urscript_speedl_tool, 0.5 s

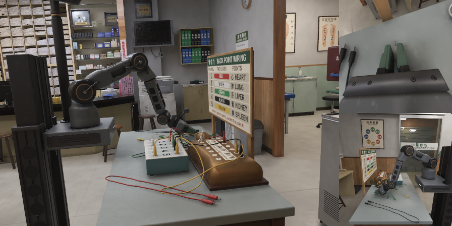R 114 359 1445, 86 51 -4, -4 -1 -100, 11. Base. Camera 390, -1 16 99, 100 6 0

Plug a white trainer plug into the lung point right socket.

speedl(in_tool([0.151, 0.089, -0.070, -0.44, -0.05, 0.83]), a=5)
rq_move(254)
set_base([0.000, 0.000, -0.002])
